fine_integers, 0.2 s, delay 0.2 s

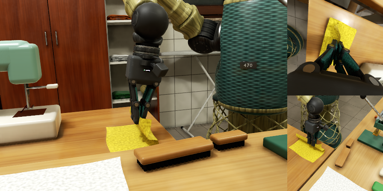R 747 -159 827, 12 -12 -99, 70 -70 17, 2. Camera 1263 186 1014, -83 -52 -21, -53 85 -4
74696,-15925,82695,27543,11437,973,172

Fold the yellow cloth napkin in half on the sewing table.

75245,-16441,82659,27550,11444,966,14
